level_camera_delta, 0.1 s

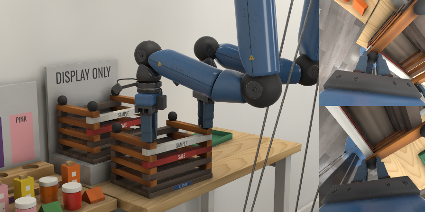R 138 348 1488, 0 100 0, -31 0 95, 28. L -29 349 1337, 0 100 0, 31 0 95, 28. Base. Camera 1323, 0 19 98, 100 1 0

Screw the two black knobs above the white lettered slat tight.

R500500500500500500518 L500500500500501500540 B500500500
